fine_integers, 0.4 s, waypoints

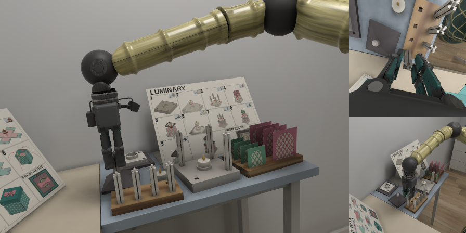R 648 320 120, 0 0 -100, -99 11 0, 30. Camera 30 365 335, 92 -33 -20, -36 -93 -10
64823,31969,12005,-20951,23383,3,2964

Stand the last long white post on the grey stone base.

64844,31950,11956,-20950,23382,11,664
